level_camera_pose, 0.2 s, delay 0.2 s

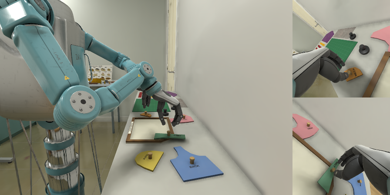R 87 245 631, 0 100 -1, 100 0 -2, 24, tips 15 27 124, 21 66 125, 4 66 125. L -4 257 933, 0 100 0, -37 0 -93, 24, tips 15 -28 124, 21 -66 126, 4 -66 125. Base. Camera 319, 0 22 98, 100 1 0
R522561408500600499600500498024t500500500i500500500m500500500 L499564483500600500463500407024t500500500i500500500m500500500 B500500500

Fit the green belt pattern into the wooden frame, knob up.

R522565408500600499600500498024t500501500 Lt500501500
